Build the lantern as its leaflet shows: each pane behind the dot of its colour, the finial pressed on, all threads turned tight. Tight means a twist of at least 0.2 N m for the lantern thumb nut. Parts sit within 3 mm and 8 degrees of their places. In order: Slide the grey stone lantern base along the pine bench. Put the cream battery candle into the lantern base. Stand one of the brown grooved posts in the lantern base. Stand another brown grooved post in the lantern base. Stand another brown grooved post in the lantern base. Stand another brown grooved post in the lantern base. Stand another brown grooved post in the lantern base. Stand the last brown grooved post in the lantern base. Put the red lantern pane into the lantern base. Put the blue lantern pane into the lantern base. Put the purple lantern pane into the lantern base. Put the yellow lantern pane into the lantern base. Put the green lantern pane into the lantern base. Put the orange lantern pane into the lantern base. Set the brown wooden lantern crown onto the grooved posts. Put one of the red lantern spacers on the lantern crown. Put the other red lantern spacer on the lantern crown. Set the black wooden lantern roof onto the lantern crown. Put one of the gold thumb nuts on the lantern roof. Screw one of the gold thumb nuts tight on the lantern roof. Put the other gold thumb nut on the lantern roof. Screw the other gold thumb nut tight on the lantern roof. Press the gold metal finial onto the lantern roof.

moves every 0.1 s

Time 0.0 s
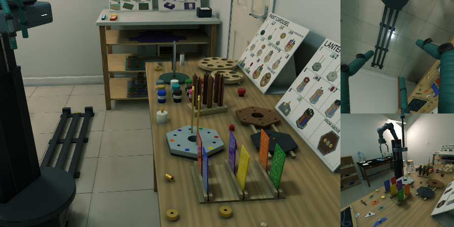C526 R390558479500600500536500593128e376463532

hold
B501498502
B504492506
B508484512
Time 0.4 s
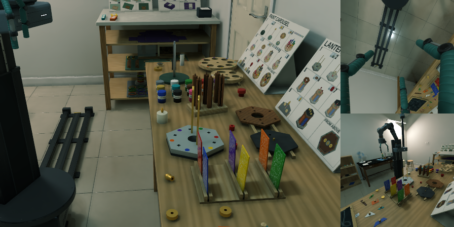C526 R391558478500600500535500594128e377463531

B513475518
B516467523
B519460528
B521454533
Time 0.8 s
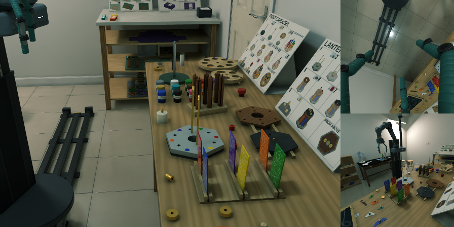C526 R402558466500600500528500596128e383463519

B522447537
B523442540
B522439542
B521436543
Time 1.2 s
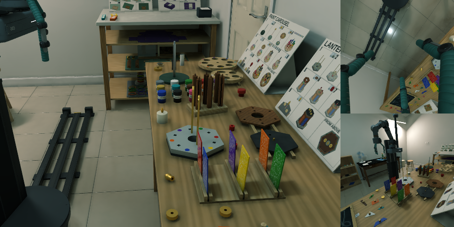C526 R418558448500600500516500599128e392463500

B519434544
B516434544
B514436542
B511439540
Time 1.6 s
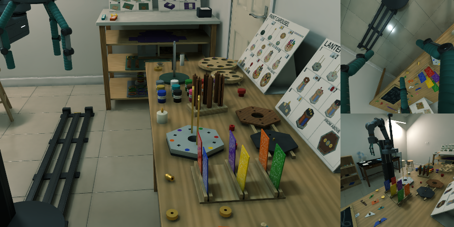C526 R434558432500600500503500600128e402463479

B508443537
B506448534
B504455530
B503463525
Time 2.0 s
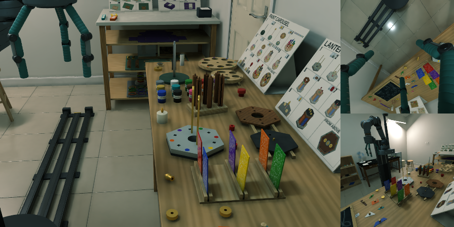C526 R444558420500600500493500600128e409463464

B501470519
B500479514
B501488508
hold
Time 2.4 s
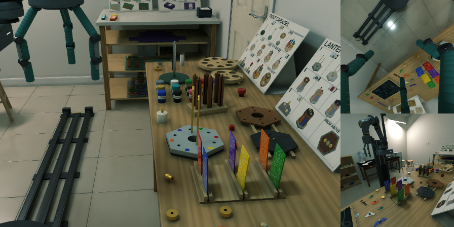C526 R448558416500600500489500599128e411463458

hold
hold
hold
hold
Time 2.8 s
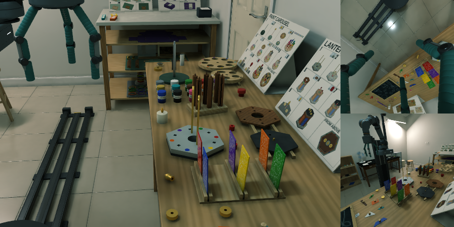C526 R448558417500600500489500599128e411463458

hold
hold
hold
hold
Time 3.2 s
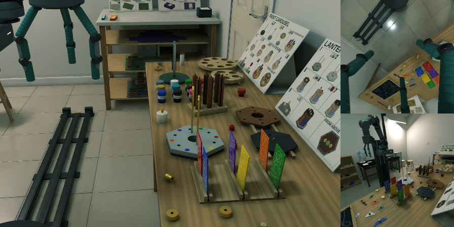C526 R448558417500600500489500599128e411463458

R505504504501507499460
R511509509502516499460
R518515516503527499460
R523519520504536498460
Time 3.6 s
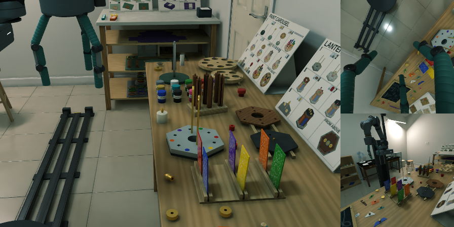C526 R452562421502600503513497599114e414465458

R525521522506541498460
R526522522507544498460
R527522522507544499460
R526521522507544500460
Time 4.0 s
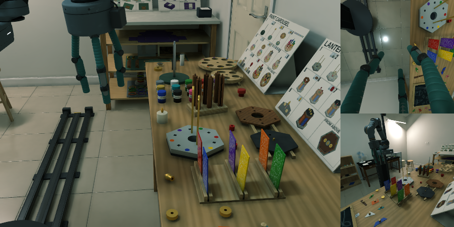C526 R463572430507599510570488571078e421470459

R526521523508544501460
R526521522509544501460
R525521521510544502460
R524521521511544503500
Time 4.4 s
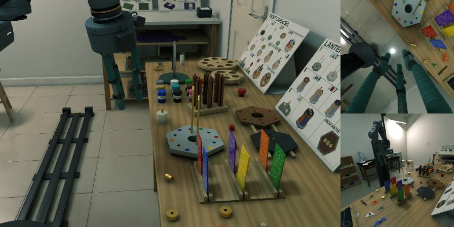C526 R476582442514597518599486502037e428477460

R525521522511543504500
R525521521511543505500
R524521522512543505500
R524521521513543506500
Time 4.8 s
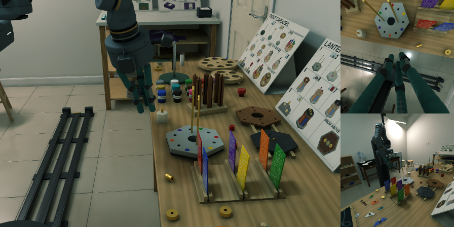C526 R487592451519595525580500440020e434485461

R524521521513542507500
R524522522514542507500
R524522523515542508500
R524522523515541509500
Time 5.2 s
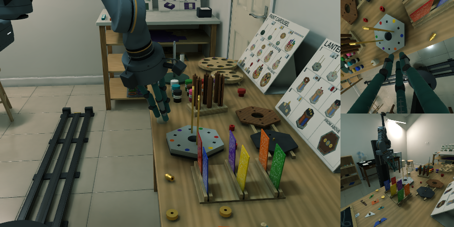C526 R497602461524592532527525407020e441494462

R524523523516541510500
R523523523516540510500
R522522522515536510500
R520520521514532509500
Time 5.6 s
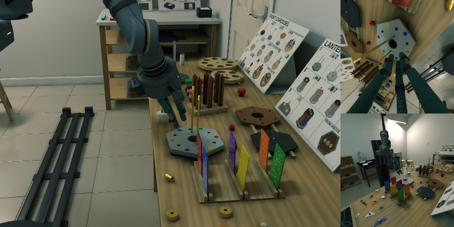C526 R506610470528589537476544413020e447505465

R516517517512527507500
R513514514510521506500
R510510510506512503500
R506507507502505501500
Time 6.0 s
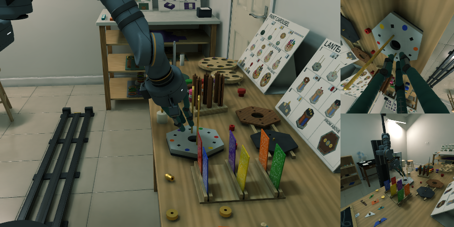C526 R512617477532586540446551433020e450513466

R503504504
hold
hold
hold
R503502504
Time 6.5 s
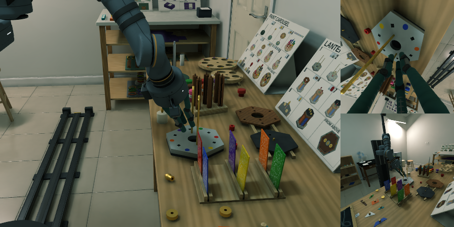C526 R513618478532586540445551434020e451513467

R506505509500499499500
R507508511
R507509510
R506508507
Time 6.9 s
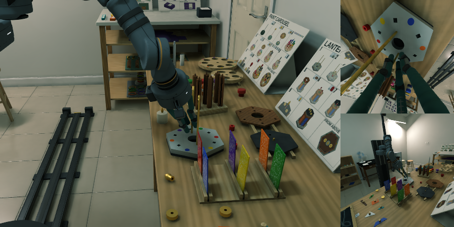C526 R515621483532586540447552433020e452517470

R504506505
R503502502
hold
R500500500
hold
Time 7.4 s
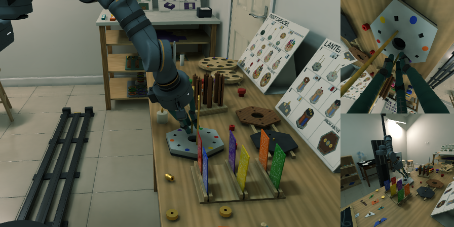C526 R516622483533586540447552433020e453519470

R500500500500500500480
R499500500
R499500501
hold
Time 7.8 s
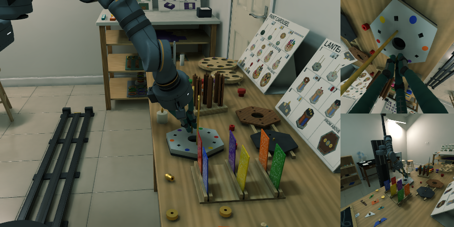C526 R516622484533586540447552433009e453518471

hold
hold
R499501501
R495501505
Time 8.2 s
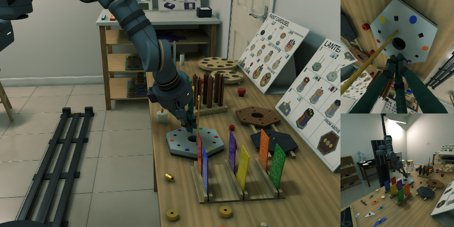C526 R516622484533585540446552433008e453518471

R490501510
R484501516
R479501521501499502500
R479501521
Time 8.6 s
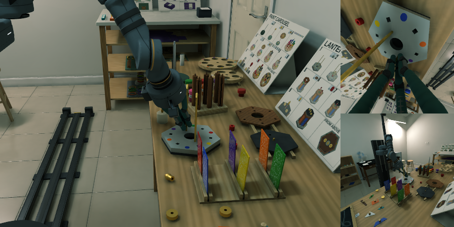C526 R511623488533586539446551434009e451515474

R483500519
R487499515
R491499512e496498509
R493499509
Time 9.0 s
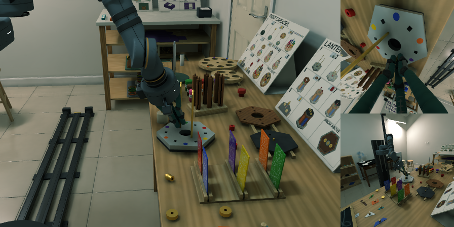C526 R507623493532586540446551433008e450514478

hold
hold
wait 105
R499500500500500500500
hold
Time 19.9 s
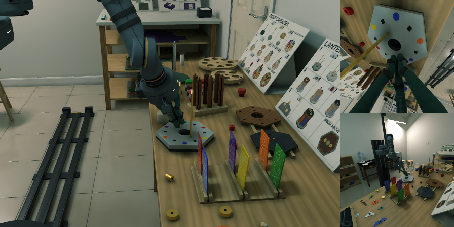C526 R507623493532586540446551434008e449514478

hold
hold
R500500500
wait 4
R500500500500500500512
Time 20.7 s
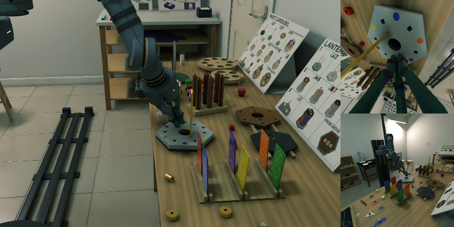C526 R507623493532586540446551434008e449514478

hold
hold
hold
hold
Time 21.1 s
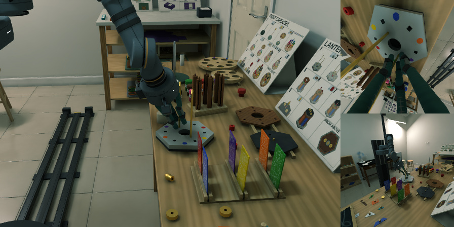C526 R507624493532586540446551434020e449514478

hold
R498497497
R494492492
R491490490
R492491491
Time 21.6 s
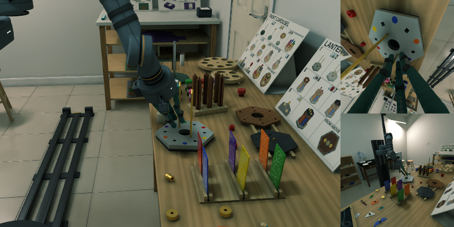C526 R505621490533586540446551434020e448511476

R495494494
R498498497
hold
hold
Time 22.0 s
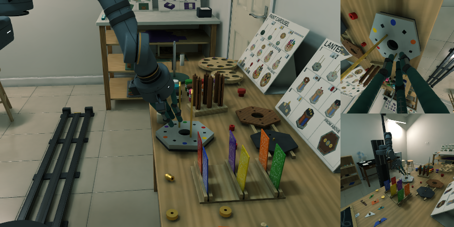C526 R503619488533586540446551434020e447509475

hold
R495494498497493497525
R488487495494485494500
R483481496490476490500
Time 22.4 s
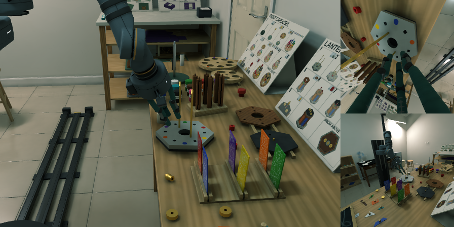C526 R500616487532586539460550423032e445506475

R480478498487468487500
R481478502484463487500
R484481506482461489500
R488485511481460490500
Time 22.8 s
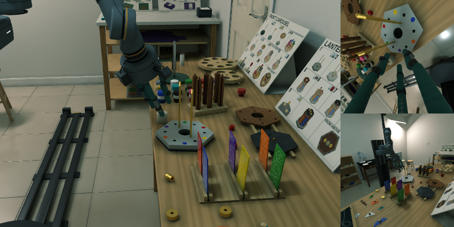C526 R492607488529589534518530406045e439496480

R491488514482460492500
R494492517482460494500
R497495519483459495500
R499497521484459496500
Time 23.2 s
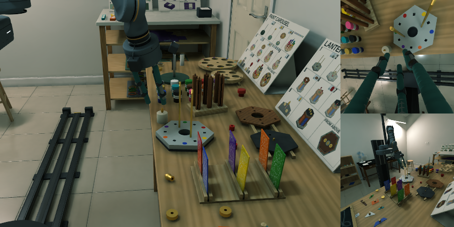C526 R490603496520595525572503431045e438490491

R500499522484460497500
R501503523485460499500e507503530
R503506524486459501500
R504510524487459502500
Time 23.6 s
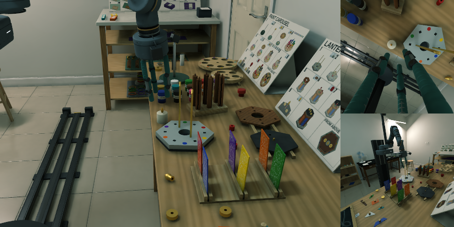C526 R490604505511598514597492479045e441490503

R505513522489460502500
R506516519491463503500
R505518517493466503500
R504520512496471502500
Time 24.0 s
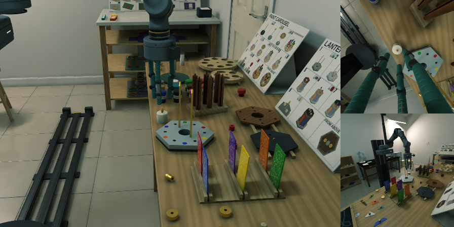C526 R493612514501600502591498541045e448497513

R503520508498477501500
R502517503499486501500
R501512501500494500500
R500506500
